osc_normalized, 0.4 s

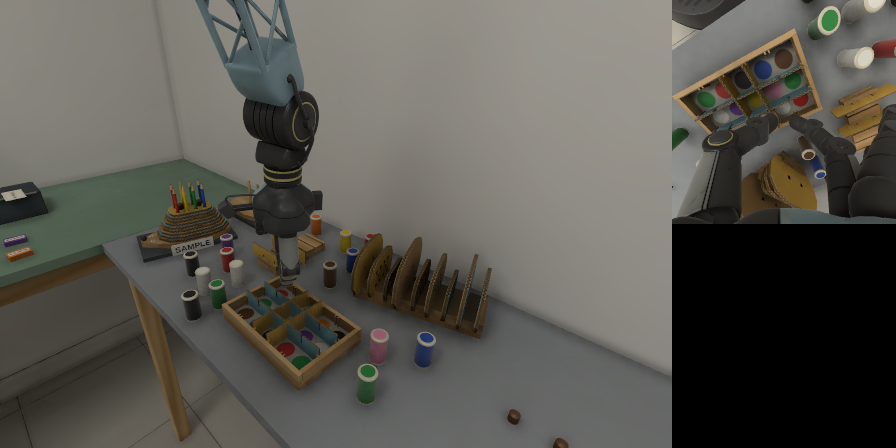R 674 38 105, 3 7 -100, 59 80 8, 14, tips 0 -20 176, 30 124 157, 0 17 178, -30 125 157. Base. Camera 291 -358 477, 72 53 -45, 60 -80 2

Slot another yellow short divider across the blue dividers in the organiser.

[0.181, 0.287, 0.009, 0.006, -0.009, -0.444, 0.82, 0.000, 0.000, 0.000, 0.000, 0.000, 0.000, 0.000, 0.000, 0.000, 0.000, 0.000, 0.000, 0.000, 0.000, 0.000]
